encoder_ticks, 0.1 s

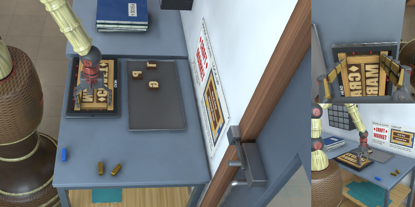R joints 13 6 40 108 0 26 -104, 455 -97 41, 0 0 -100, -100 -2 0, 117. Torso joints 252. Base. Camera 573 -1047 1197, 10 63 -77, 99 -5 9
2196,2112,2504,3276,2050,2346,862,117,252,0,0,2048

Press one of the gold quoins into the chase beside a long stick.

2195,2098,2496,3281,2050,2363,862,117,253,0,0,2048
